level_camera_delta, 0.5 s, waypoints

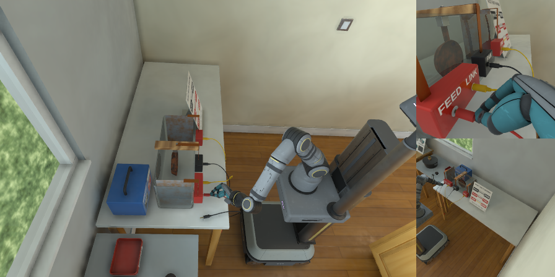R 84 1004 524, -74 67 -1, -1 0 100, 0, tips 12 37 102, 14 42 105, 6 37 54. Base. Camera 1906, 5 76 65, 100 -7 0

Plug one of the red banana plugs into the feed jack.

R487502498500499500500t507534476i509464471m500501499 B500500500
